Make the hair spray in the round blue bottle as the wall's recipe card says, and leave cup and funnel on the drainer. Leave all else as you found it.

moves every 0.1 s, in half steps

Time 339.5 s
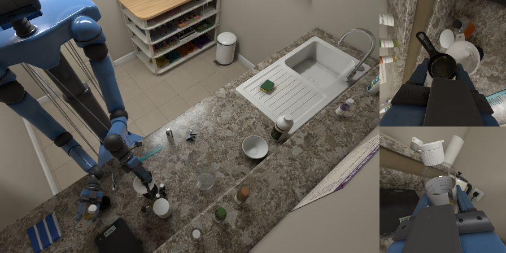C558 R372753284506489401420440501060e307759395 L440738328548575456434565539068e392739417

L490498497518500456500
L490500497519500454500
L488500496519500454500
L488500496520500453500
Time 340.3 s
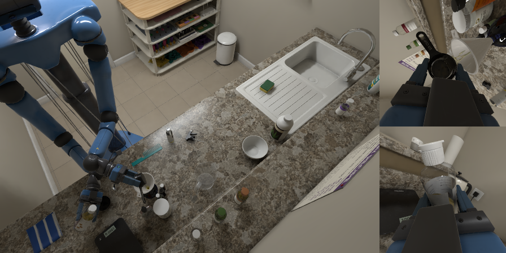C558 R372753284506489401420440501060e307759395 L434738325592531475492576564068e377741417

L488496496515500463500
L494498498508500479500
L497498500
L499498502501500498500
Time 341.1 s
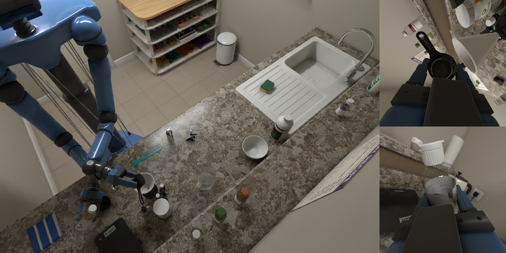C558 R372753284506489401420440501060e307759395 L432737325595519476502573568068e375741417

hold
hold
hold
hold
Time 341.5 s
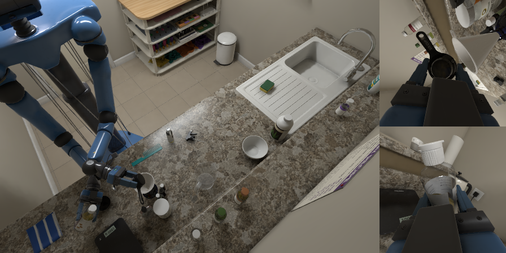C558 R372753284506489401420440501060e307759395 L432737325595519476502573568068e375741417

hold
hold
hold
hold
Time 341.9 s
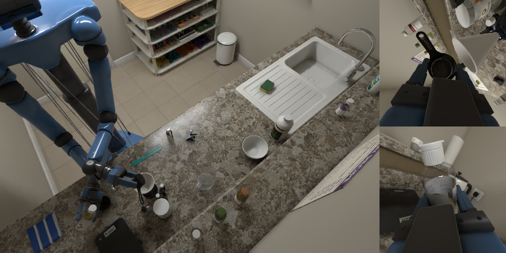C558 R372753284506489401420440501060e307759395 L432737325595519476502573568068e375741417

hold
hold
hold
hold
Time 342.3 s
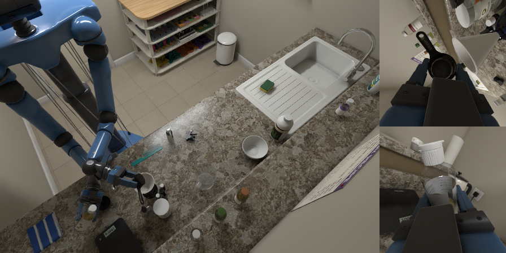C558 R372753284506489401420440501060e307759395 L432737325595519476502573568068e375741417

hold
hold
hold
hold
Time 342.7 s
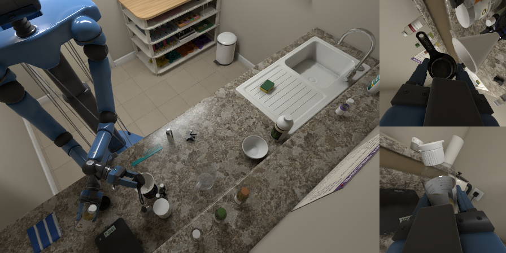C558 R372753284506489401420440501060e307759395 L432737325595519476502573568068e375741417

hold
hold
hold
hold
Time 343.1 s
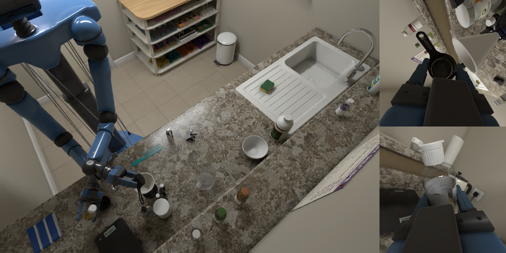C558 R372753284506489401420440501060e307759395 L432737325595519476502573568068e375741417

hold
hold
hold
hold
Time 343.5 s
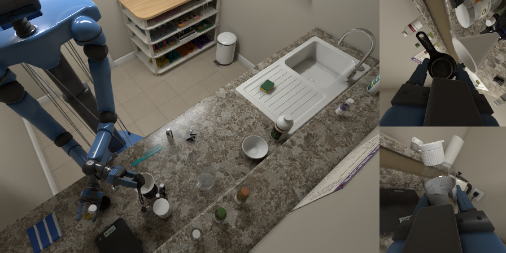C558 R372753284506489401420440501060e307759395 L432737325595519476502573568068e375741417

hold
hold
hold
hold
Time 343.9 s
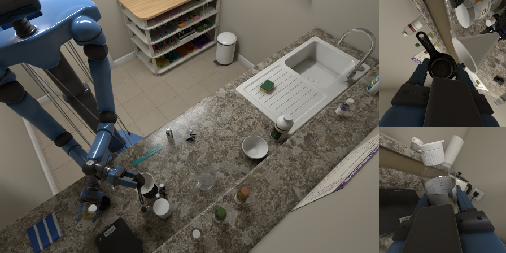C558 R372753284506489401420440501060e307759395 L432737325595519476502573568068e375741417

hold
hold
hold
hold
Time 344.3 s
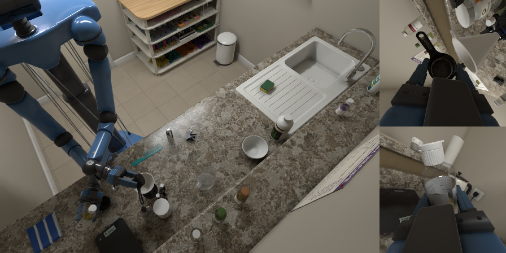C558 R372753284506489401420440501060e307759395 L432737325595519476502573568068e375741417

hold
hold
hold
hold
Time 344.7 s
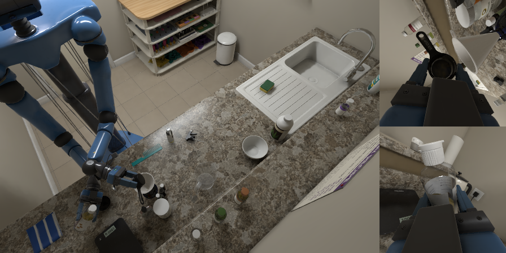C558 R372753284506489401420440501060e307759395 L432737325595519476502573568068e375741417

hold
hold
hold
hold
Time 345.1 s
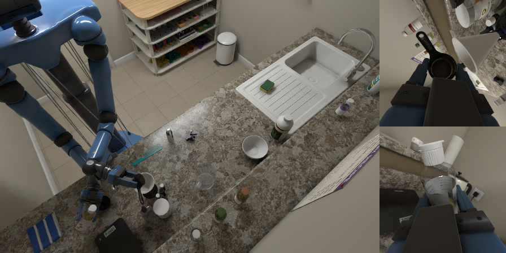C558 R372753284506489401420440501060e307759395 L432737325595519476502573568068e375741417

hold
hold
hold
hold
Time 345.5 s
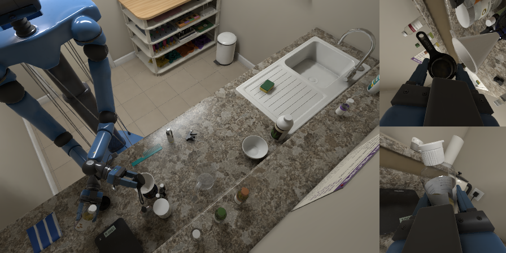C558 R372753284506489401420440501060e307759395 L432737325595519476502573568068e375741417

hold
hold
hold
hold
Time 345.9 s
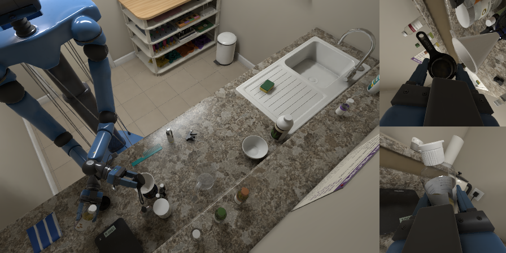C558 R372753284506489401420440501060e307759395 L432737325595519476502573568068e375741417

hold
hold
hold
hold
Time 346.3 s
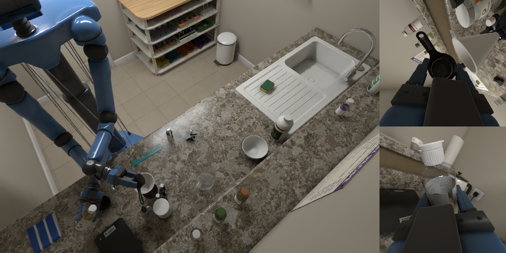C558 R372753284506489401420440501060e307759395 L432737325595519476502573568068e375741417

hold
hold
hold
hold
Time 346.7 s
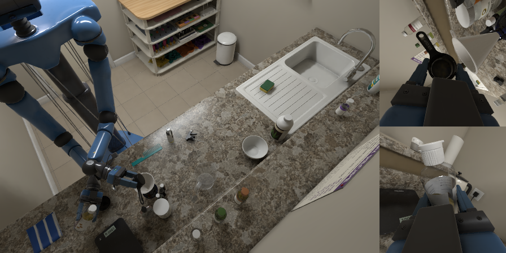C558 R372753284506489401420440501060e307759395 L432737325595519476502573568068e375741417

hold
hold
hold
hold
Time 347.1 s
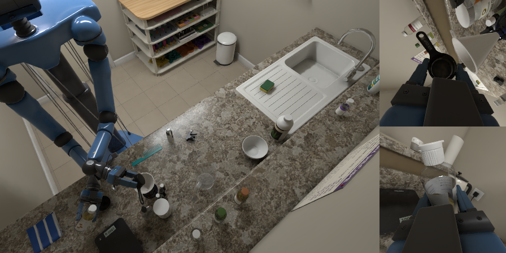C558 R372753284506489401420440501060e307759395 L432737325595519476502573568068e375741417

hold
hold
L500500503499500502500
L505500504494500511500
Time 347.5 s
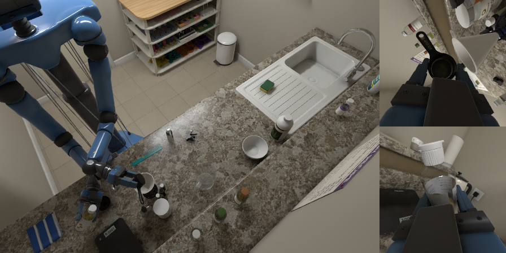C558 R372753284506489401420440501060e307759395 L432738325595521476501574568068e375741417

L509500504491500523500
L514502508483500540500
L517504510475500554500
L520500510473500560500
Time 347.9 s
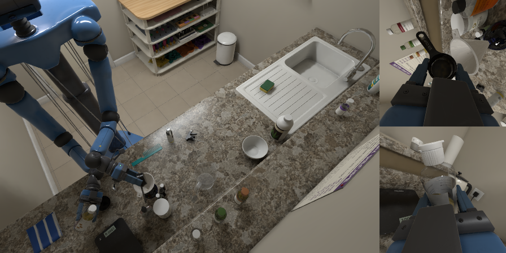C558 R372753284506489401420440501060e307759395 L436738326584546471476579556068e378741417

L518498509474500563500
L516498509474500563500
L514498508472500561500
L512500507472500561500
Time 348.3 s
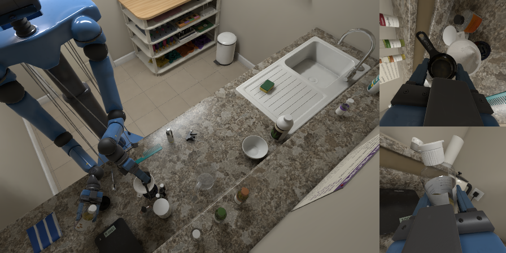C558 R372753284507489401420440501060e307759395 L439738328555572458440569540068e388739417

L511502506474502563500
L508504506474502563500
L506504505472500561500
L505508504472500561500
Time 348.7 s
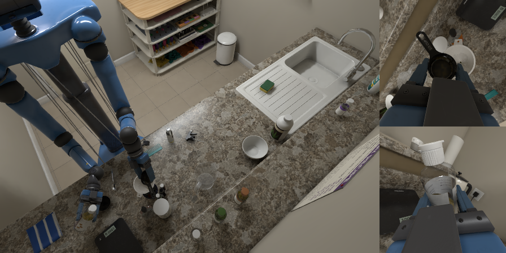C558 R372753284507489401420440501060e307759395 L441739329518579442414541529068e400739420

L502510501474500563500
L500512500474500563500
L495510506473500560500
L471508529482500541500
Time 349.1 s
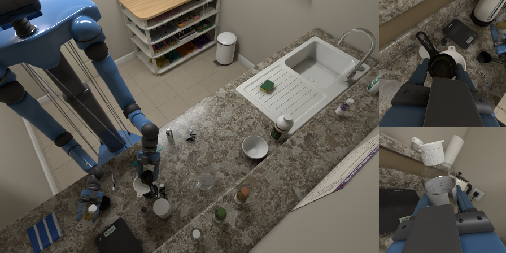C558 R372753284507489401420440501060e307759395 L441741330485568428403505524068e408740427

L445504554490500520500
L423500567495498506500
L413500570
L408500564
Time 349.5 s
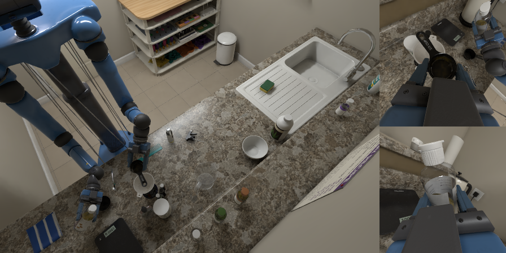C558 R372753284506489401420440501060e307759395 L424741344483564425403500523068e399751439

L404502556500498500500
L403504548
L406510540502498501500
L420522528
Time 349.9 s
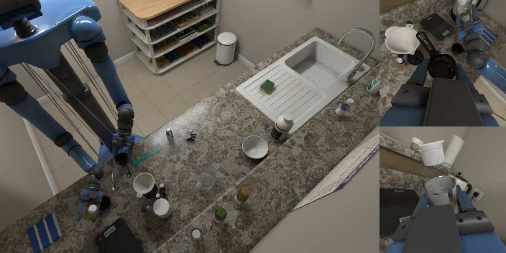C558 R372753284506489401420440501060e307759395 L403743354484564425402500521068e387758450

L435538517
L458558506500500500500
L478578493500498500500
L495594484
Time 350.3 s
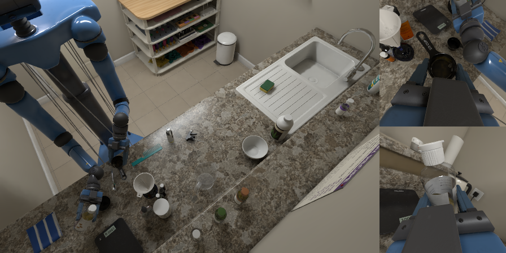C558 R372753284506489401420440501060e307759395 L395758354485565425402500520068e380761460

L507602478
L509606474
L509604474
L508596479
